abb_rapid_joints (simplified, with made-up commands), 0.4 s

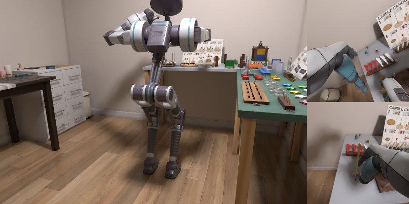R joints 128 7 -95 115 47 -92 137, 629 261 863, 14 40 -91, 94 -34 -1, 20, tips 22 30 153, 22 86 155, 9 55 93. L joints 123 60 -55 115 72 -97 48, 709 285 1092, 0 0 -100, -100 0 0, 119, tips 22 14 152, 30 -130 154, 6 -130 154. Torso joints 277. Base. Camera -1533 -490 1032, 91 33 -26, 33 -94 -2
T_ROB_R: MoveAbsJ [128.0,7.4,-94.9,114.6,46.7,-91.5,136.7], v10, fine, tool0;
T_ROB_R: g_MoveTo 20.3;
T_ROB_R: Set_thumb [21.9,29.6,153.4];
T_ROB_R: Set_index [22.3,86.1,155.1];
T_ROB_R: Set_middle [8.6,54.5,92.9];
T_ROB_L: MoveAbsJ [123.3,60.1,-55.3,115.4,72.5,-96.8,48.3], v10, fine, tool0;
T_ROB_L: g_MoveTo 119.0;
T_ROB_L: Set_thumb [21.5,13.6,151.9];
T_ROB_L: Set_index [29.9,-129.6,153.6];
T_ROB_L: Set_middle [5.8,-130.1,154.5];
Set_torso [277.0];
Set_base [0.0,0.0,0.0];

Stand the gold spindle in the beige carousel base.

T_ROB_R: MoveAbsJ [127.6,7.3,-95.1,114.6,46.2,-91.5,137.0], v10, fine, tool0;
T_ROB_R: g_MoveTo 20.4;
T_ROB_R: Set_thumb [21.8,29.7,153.4];
T_ROB_R: Set_index [22.5,86.3,155.2];
T_ROB_R: Set_middle [8.5,54.5,93.8];
T_ROB_L: MoveAbsJ [123.3,60.2,-55.3,115.4,72.5,-96.7,48.3], v10, fine, tool0;
Set_base [0.1,0.0,0.0];
